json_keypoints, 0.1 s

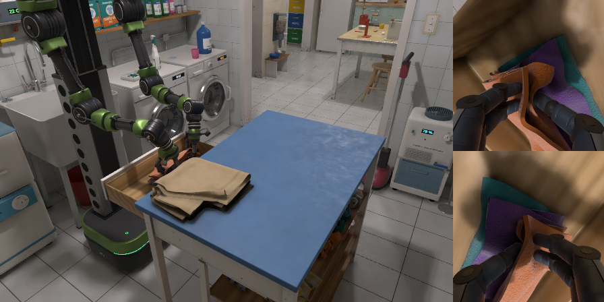R 524 -90 807, -29 1 -96, -78 -58 23, 10, tips 0 -14 144, 12 14 145, -12 13 145. L 515 94 807, -29 -1 -96, 78 -59 -23, 11, tips 0 14 144, 12 -15 146, -12 -14 145. Base. Camera 1483 -950 1638, -50 70 -51, 82 57 -3
{"right": {"points": [558.2, -90.4, 921.6, 535.5, -80.9, 803.2, 512.2, -98.4, 810.1], "thumb": [0.0, -13.8, 143.6], "index": [11.5, 13.7, 145.2], "middle": [-11.5, 12.7, 145.2]}, "left": {"points": [549.3, 94.5, 921.7, 527.2, 84.7, 803.1, 503.0, 103.0, 810.2], "thumb": [0.0, 14.1, 143.8], "index": [11.5, -14.7, 145.9], "middle": [-11.5, -13.7, 145.5]}, "base": [0.0, 0.0, 0.000]}

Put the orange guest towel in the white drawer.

{"right": {"points": [558.0, -92.4, 924.2, 553.3, -77.3, 802.7, 514.0, -106.0, 810.7], "thumb": [0.0, -24.8, 146.6], "index": [11.5, 22.7, 147.2], "middle": [-11.5, 23.7, 147.2]}, "left": {"points": [549.1, 96.5, 924.2, 544.6, 81.3, 802.7, 505.2, 110.3, 810.6], "thumb": [0.0, 25.0, 145.8], "index": [11.5, -23.7, 146.9], "middle": [-11.5, -23.7, 146.5]}, "base": [0.1, 0.1, 0.000]}
